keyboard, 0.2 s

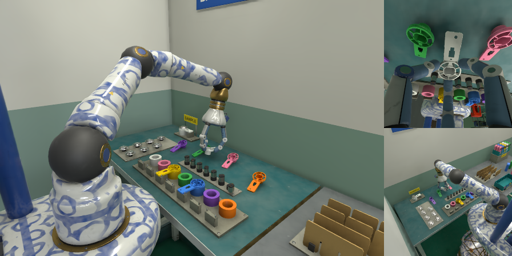R 61 359 822, -20 96 -20, 38 -11 -92, 37, tips 0 -24 146, 25 15 147, -23 14 146. Base. Camera 416, 0 32 95, 100 1 0

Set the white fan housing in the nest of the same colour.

> a16 r18 s4 i5 q13 x15
